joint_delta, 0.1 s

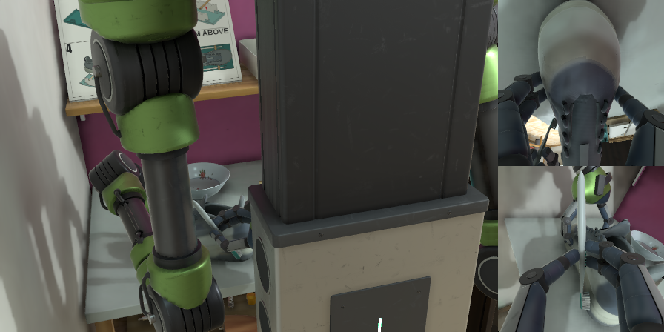R joints -38 -27 124 55 -61 16, 332 112 863, 62 74 -24, 76 -52 39, 4, tips 0 -9 145, 12 12 146, -12 11 146. L joints 16 -11 123 40 -79 156, 436 199 810, 1 -37 -93, 94 -31 14, 82, tips 0 49 145, 12 -53 146, -12 -47 146. Torso joints 547. Base. Camera -625 241 1458, 89 -19 -42, -23 -97 -5

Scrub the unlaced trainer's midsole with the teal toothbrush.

R398523484376641658496t500520490i500481490m500487495 L501500500502498497485t500474497i500518500m500521498 B500500500
